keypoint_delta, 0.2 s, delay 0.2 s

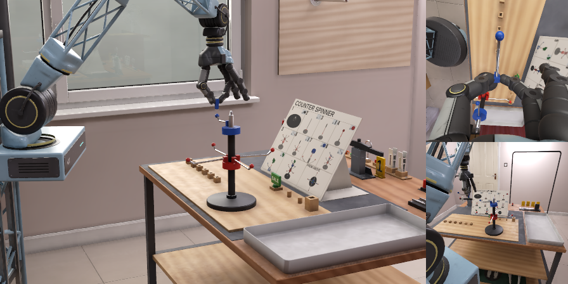R 8 387 2249, 2 100 -4, 90 -1 44, 8, tips 0 -17 175, 30 96 176, 0 14 177, -30 99 175. Base. Camera 702, 0 24 97, 100 1 0

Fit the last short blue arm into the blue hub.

R542463427498500514488500484t500517493i500500500m500474487r500500500
